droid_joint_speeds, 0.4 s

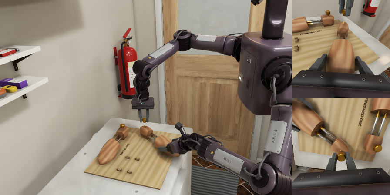R joints 97 29 -114 76 -71 10 -129, 565 -192 106, 0 0 -100, 100 -7 0, 25. L joints 23 37 -72 106 2 -25 -141, 451 -61 34, 57 -65 -50, -75 -66 0, 84. Torso joints 801. Base. Camera 483 934 752, 5 -91 -42, -100 -3 -7

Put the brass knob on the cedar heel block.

[-0.08, -0.02, -0.02, -0.05, 0.08, -0.04, -0.01, 1.00, 0.00, 0.00, 0.00, 0.00, 0.00, 0.00, 0.00, 0.33, 0.000, 0.000, 0.000, 0.000]
